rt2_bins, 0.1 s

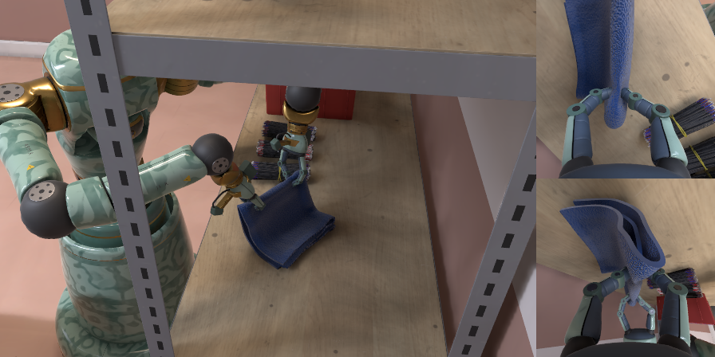R 428 131 723, 2 48 -87, -98 -15 -11, 4, tips 0 2 93, 0 17 95. L 397 228 725, 14 -28 -95, -99 -13 -10, 3, tips 0 -1 94, 0 -14 94. Camera 1021 -281 1341, -64 47 -61, 59 80 -1

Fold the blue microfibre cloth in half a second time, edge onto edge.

0 121 127 120 126 131 127 255 128 128 128 128 128 128 120 126 119 130 132 129 255 128 128 128 128 128 128
